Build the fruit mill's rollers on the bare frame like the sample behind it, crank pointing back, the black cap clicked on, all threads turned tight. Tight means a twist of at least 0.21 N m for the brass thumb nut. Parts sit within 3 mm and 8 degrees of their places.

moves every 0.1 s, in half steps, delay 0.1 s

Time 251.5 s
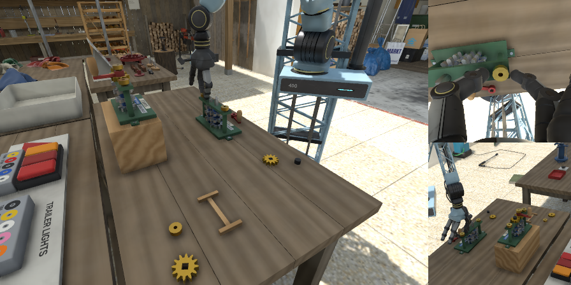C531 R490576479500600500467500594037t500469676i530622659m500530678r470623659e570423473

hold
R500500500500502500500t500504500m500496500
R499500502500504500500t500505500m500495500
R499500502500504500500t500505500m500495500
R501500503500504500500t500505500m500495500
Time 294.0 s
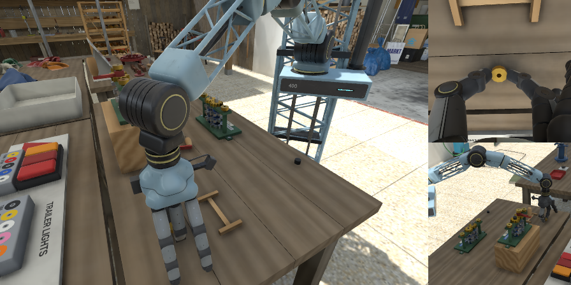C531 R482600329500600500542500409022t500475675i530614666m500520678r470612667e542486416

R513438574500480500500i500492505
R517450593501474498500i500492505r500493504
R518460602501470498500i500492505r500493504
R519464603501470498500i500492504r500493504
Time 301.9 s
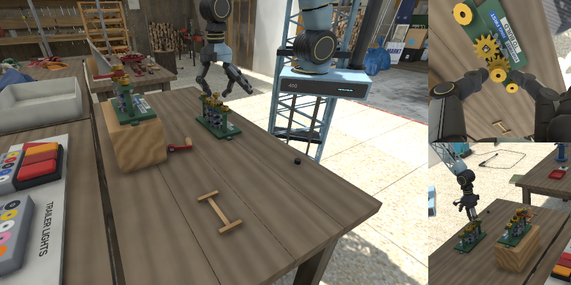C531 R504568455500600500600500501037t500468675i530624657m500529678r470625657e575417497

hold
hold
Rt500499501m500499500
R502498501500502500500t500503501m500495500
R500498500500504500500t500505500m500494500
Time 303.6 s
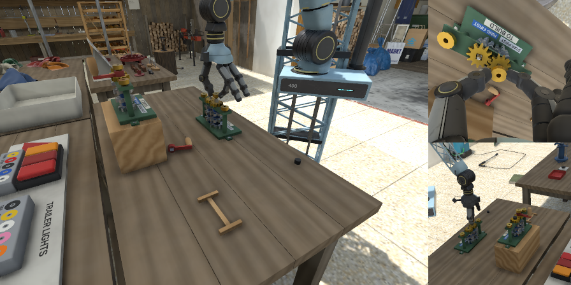C531 R504568455500600500579500438022t500475676i530613666m500520678r470613666e575417494

R501498503500590500500i500492505r500492505
R501498503500588500500i500492505r500492505
R501498503500588500500i500492504r500493504
R502498501502588501500i500493503
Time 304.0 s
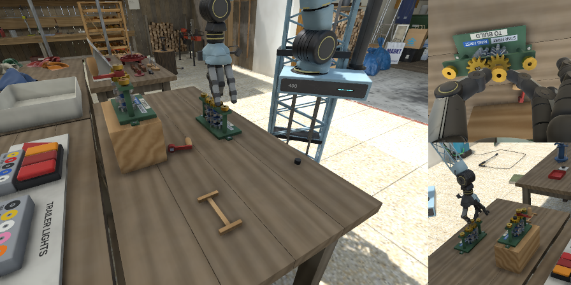C531 R504568455500600499526499403022t500475675i530603672m500520678r470603673e577417492

R502498501502588501500
R502498501500590500500i500497502m500479492r500498501
R501498503500584500500
R502498501501554498500
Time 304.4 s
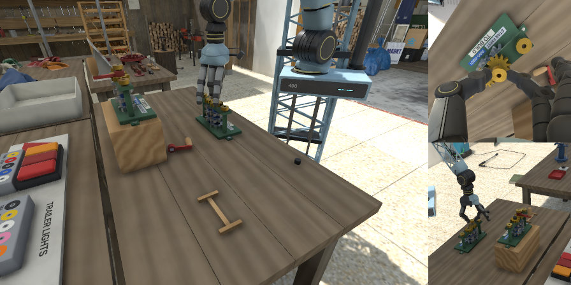C531 R503568455499600500463500407022t500475675i530596676m500520678r470599675e578417490

hold
R502498501500502500500
hold
hold
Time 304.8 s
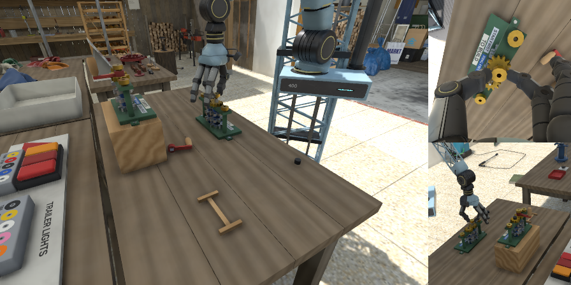C531 R503568455500600500442500419022t500475675i530595677m500521678r470598676e578417489

R502498501500496500500t500510497m500484494
R502498501500490500500t500503499m500494498
R502498501501470498500t500499500m500501500
R502498501501446498500
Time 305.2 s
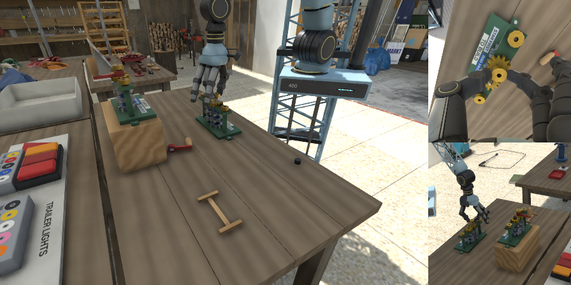C531 R503568455499600500444499417023t500475676i530595677m500521678r470598676e578417489

R502500501500426500500t500499500
R502500501500416500500t500499500m500500499
R502500501500412500500t500497500m500502500
R500500500500412500500t500493500i500510495m500506500r500509495
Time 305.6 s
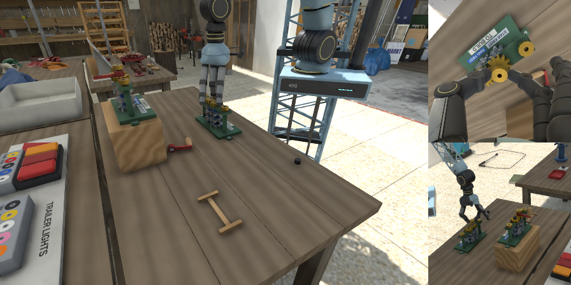C531 R504568455500600500489500401027t500473676i530595677m500524678r470598676e577417491

R500500500500412500500t500493500i500517491m500506500r500516491
R501500498500410500500t500496500i500521487m500504500r500520487
R501500498500410500500t500501500i500517488m500501500r500516488
R500500500500412500500t500502500i500510492r500509492
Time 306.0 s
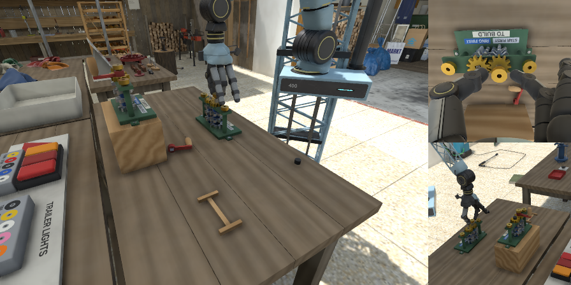C531 R504568455500600500550500414039t500467676i530611668m500530678r470613667e576417493

R500500500500412500500i500509493r500509492
R500500500500412500500i500505496r500509492
R502500501500412500500i500504496
R500500500500412500500r500505496
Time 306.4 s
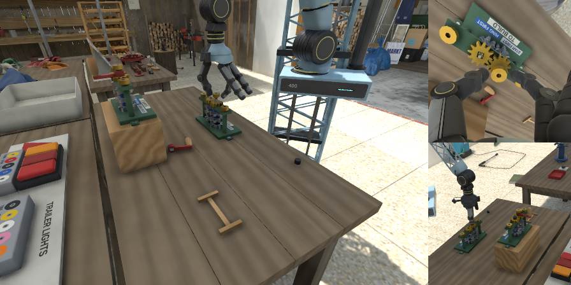C531 R504568455500600500592500461038t500469676i530622659m500530678r470621661e575417495

R500500500500418500500
R500500500500446500500r500501499
hold
hold
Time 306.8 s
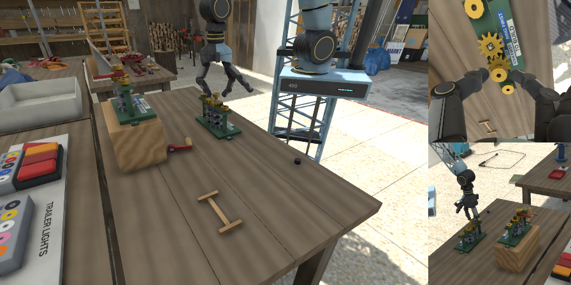C531 R504568455500600500599500514037t500469676i530624657m500530678r470625657e574417497

hold
R500498500500502500500t500503500m500496500
R500498500500504500500t500505500m500494500
R500500500500506500500m500494500
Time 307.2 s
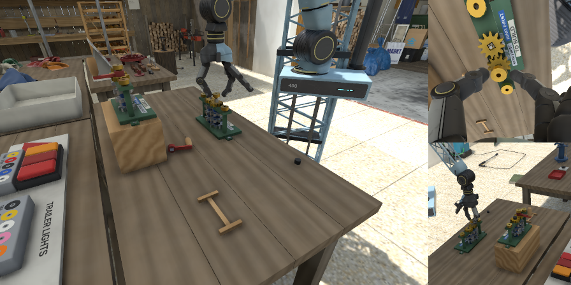C531 R504568455500600500599500515034t500470676i530624657m500528678r470625657e575417497

R500500500500506500500t500505500m500494500
R500500500500504500500t500499500m500494500
R502500501500508500500t500501500m500498499
R500500500500526500500t500506498i500498502m500491496r500498502
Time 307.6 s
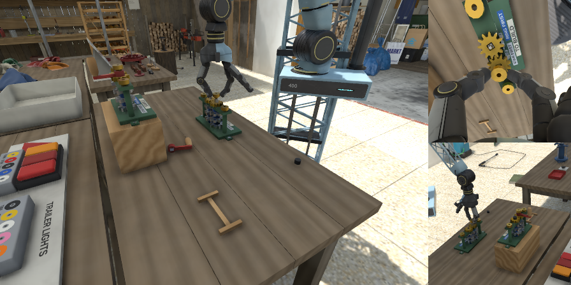C531 R504568455500600500599500511027t500472676i530624657m500523679r470625657e575417497

R500500500500548500500t500512496i500493506m500485494r500494505
R500500500500568500500t500515495i500493506m500480492r500493506
R500500500500582500500i500492506r500493506
R500500500500588500500i500492506r500492506
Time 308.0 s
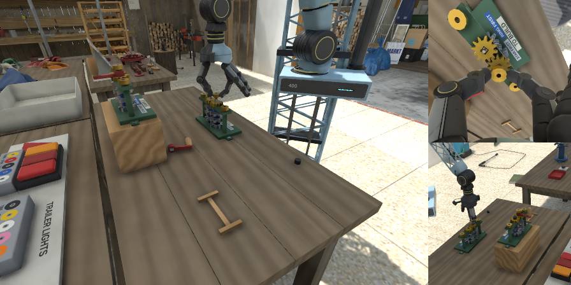C531 R504568455500600500596500474024t500474676i530618662m500521678r470619662e575417496

R500498500500588500500i500492506r500492506
R500498500500588500500i500492505r500492506
R499500502500588500500i500492505r500492505
R501500503500588500500i500492505r500495504
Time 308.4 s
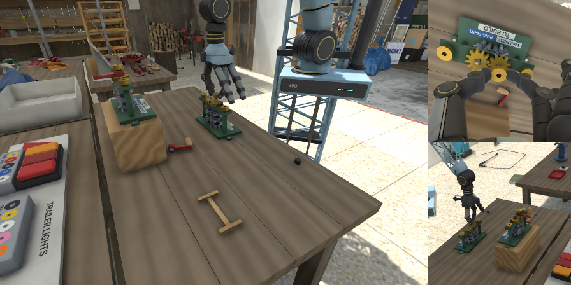C531 R504568455500600500562500421024t500474675i530608669m500521678r470610669e576417493

R501498503500590500500i500492505
R502498501500590500500i500492504r500497502
R502498501500588500500i500495502r500498501
R502500501500588500500
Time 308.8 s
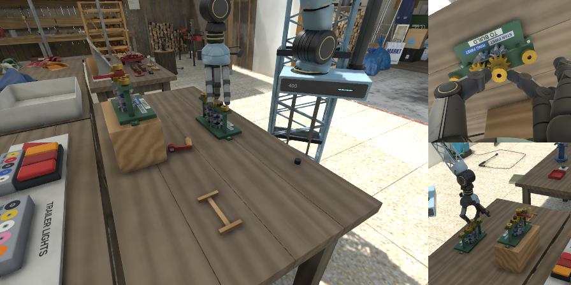C531 R504568455500600500502500400024t500474675i530599675m500521678r470605672e577417491

R502500501500588500500i500497501
R501498503500584500500r500498501
R502498501500554500500
hold
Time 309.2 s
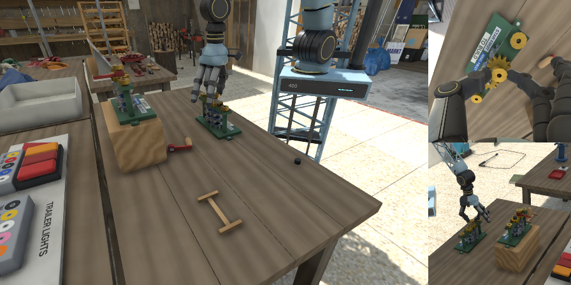C531 R503568455500600500445499416024t500475675i530596676m500522678r470603673e578417489

Rr500498501
hold
Rt500509497m500484495
R502498501501498498500t500503499m500495498r500501500
R502498501501492498500t500499500m500501500
R502500501500470500500
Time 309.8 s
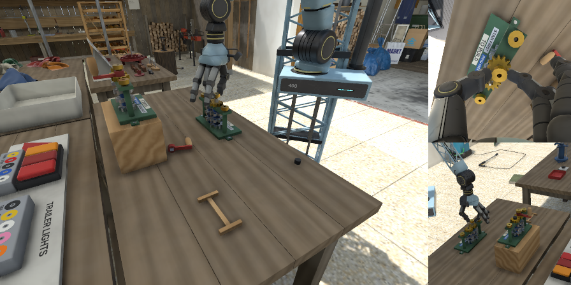C531 R503568455500600500443500418025t500474675i530595676m500523678r470602674e578417489

R500500500500446500500t500499500
R500500500500426500500t500499500m500500499
R500500500500416500500t500497500m500502500
R502500501500412500500t500496500m500504500
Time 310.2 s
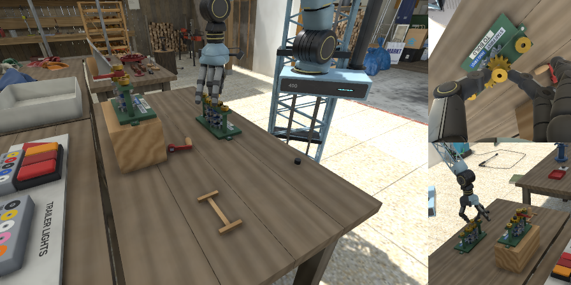C531 R504568455500600500473500404027t500473676i530595676m500524678r470603674e578417490

R502500501500412500500
R500500500500410500500t500499500i500504498m500503500r500502498
R500498500500410500500t500499500i500515492r500512492
R500498500500412500500i500520488e493500516
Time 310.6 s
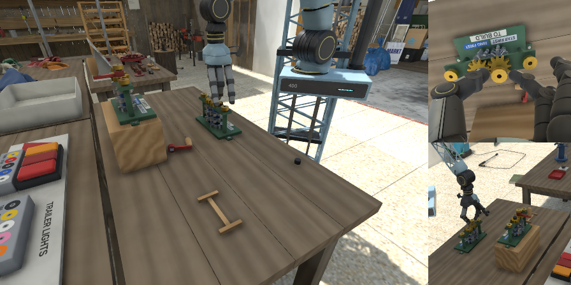C531 R504568455500600500536500407034t500470676i530596676m500527678r470603673e577417492

R501500498500412500500i500519488m500501500r500511492
R500502500500412500500i500515489r500507494
R501500498500412500500r500505496
R500500500500412500500i500506495r500506495
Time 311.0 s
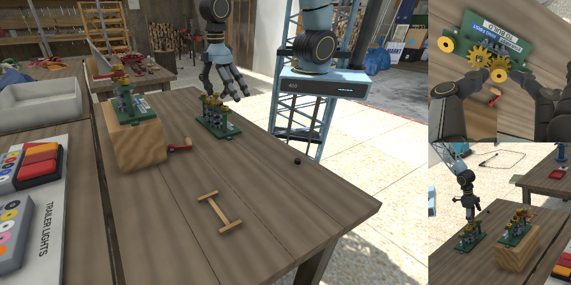C531 R504568455500600500585500447036t500469676i530618662m500529678r470614666e575417495

R500500500500410500500r500506495
R500500500500416500500r500505496
R500500500500448500500r500505496
R500500500500480500500r500505496
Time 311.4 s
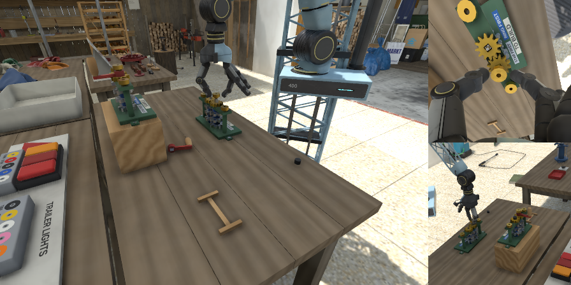C531 R504568455500600500600500507036t500469676i530624657m500529678r470617664e574417497

Rr500505495
Rr500504496
Rt500501500m500498500
R502500501500504500500t500504500m500495500
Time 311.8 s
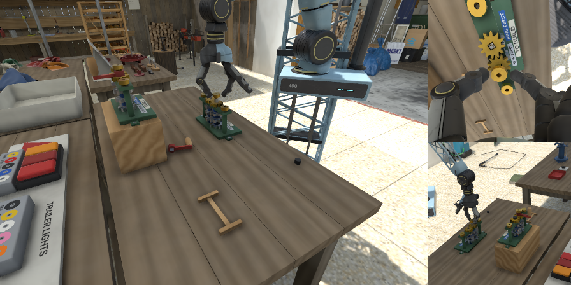C531 R504568455500600500599500516036t500469676i530624657m500529678r470621661e574417497

hold
R500500500500504500500t500504500m500495500
R500500500500506500500t500499500m500495500
R500500500500506500500m500495500
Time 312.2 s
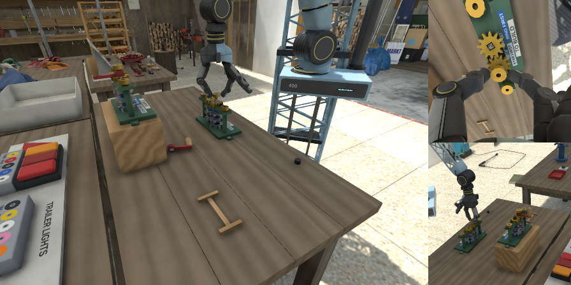C531 R504568455500600500599500514029t500472676i530624657m500524678r470620661e574417497

R500498500500508500500t500503499m500497499
R500500500500526500500t500509497i500496504m500490496r500501499
R500500500500546500500t500514496i500493506m500482493r500497502
R500500500500568500500t500514496i500493506m500480492r500494505
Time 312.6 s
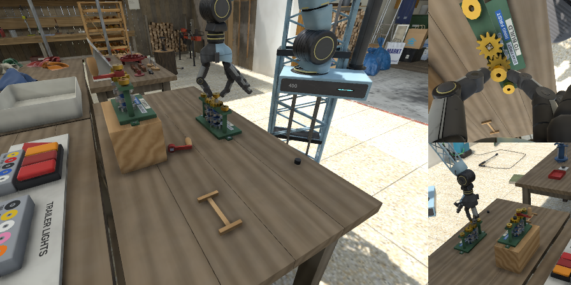C531 R504568455500600500600500504026t500472675i530624658m500522678r470620661e574417497

R500498500500582500500i500492506r500494505
R500498500500588500500i500492506r500496503
R499498502500588500500i500492506r500496503
R501498503500588500500i500492505
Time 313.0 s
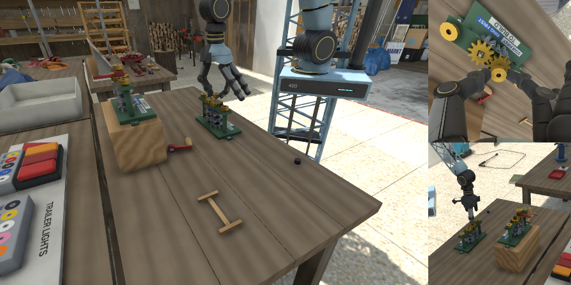C531 R504568455500600500587500452024t500474675i530614666m500521678r470612668e575417495

R502498501500590500500i500492505r500497502
R501498503500590500500
R501500503500588500500i500494503
R501498503500588500500
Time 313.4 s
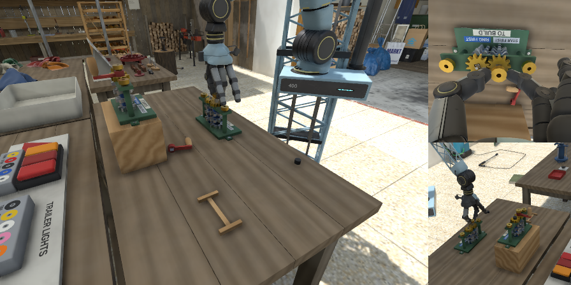C531 R504569455500600500541500409024t500474675i530605672m500521678r470608670e576417493

R502498501500588500500i500496502m500480492
R502500501500590500500i500495502r500499500
R502498501500590500500
R502498501500582500500i500496502r500498501
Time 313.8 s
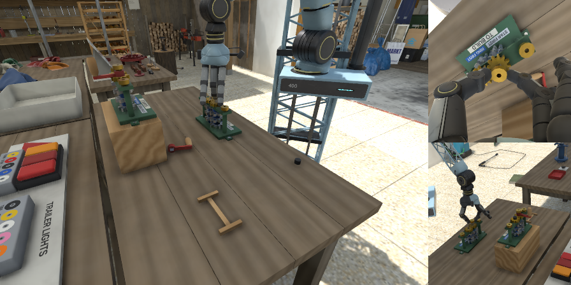C531 R503569455500600500479499402024t500474675i530599674m500522678r470607671e577417491

R502498501501552498500r500495503
R502498501501520498500
hold
hold
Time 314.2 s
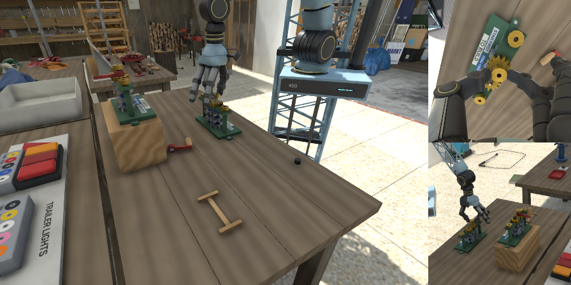C531 R503569455500600500442500418024t500474675i530595676m500522678r470603673e578417489

Rt500509497m500485494
R502498501500492500500t500503499m500495498
R502498501500470500500t500499500m500500501r500501500
R503500499500444500500m500500499
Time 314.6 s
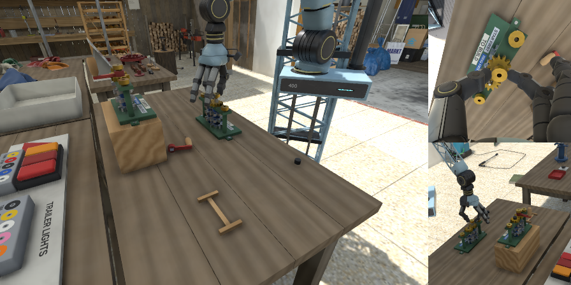C531 R503569455500600500445500416026t500474675i530595676m500523678r470602674e578417489

R503500499500426500500t500499500m500500499
R502500501500416500500t500499500r500501499
R500500500500412500500t500497500m500503500r500499500
R500500500500410500500t500496500m500504500
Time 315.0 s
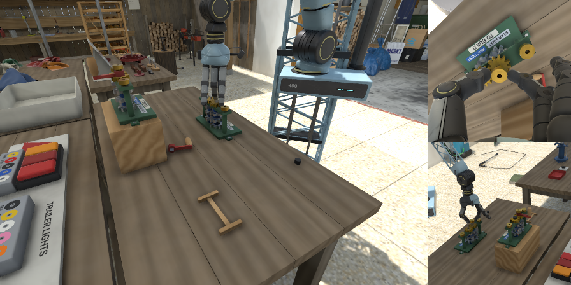C531 R504568455500600500496500400028t500472676i530595676m500524678r470602674e577417491

R500500500500410500500t500498500r500499500
R502500501500412500500t500499500i500513493m500503500r500512492
R500500500500412500500t500499500i500517491r500520487
R500500500500412500500i500518489r500521486
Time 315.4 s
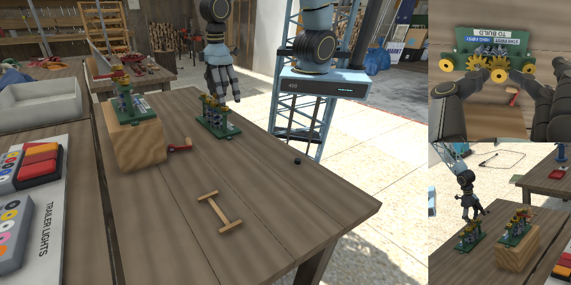C531 R504569455500600500557500418035t500470676i530602673m500528678r470599676e576417493

R500500500500412500500i500516488r500520485
R502500501500412500500i500512490r500516487
R500500500500410500500i500509493
R500500500500410500500r500507494
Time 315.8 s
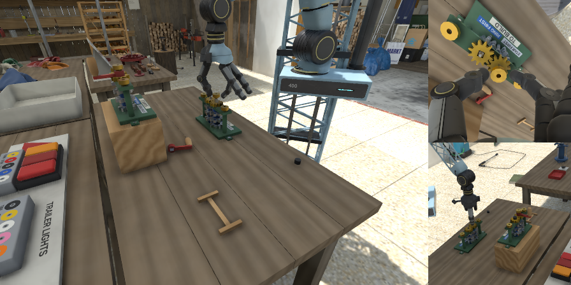C531 R504569455500600500595500468036t500469676i530621660m500528678r470618663e575417495

R501500498500418500500i500502498r500503497
R501500498500448500500r500505496
R500498500500480500500
hold
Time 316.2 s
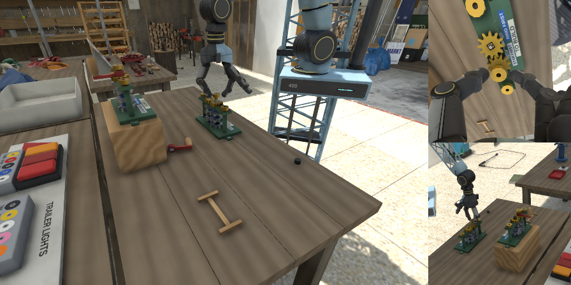C531 R504569455500600500599500516036t500469676i530624657m500528678r470621661e574417497

hold
R500500500500502500500t500501500m500499500r500502498
R500500500500504500500t500504500m500496500
R500500500500506500500
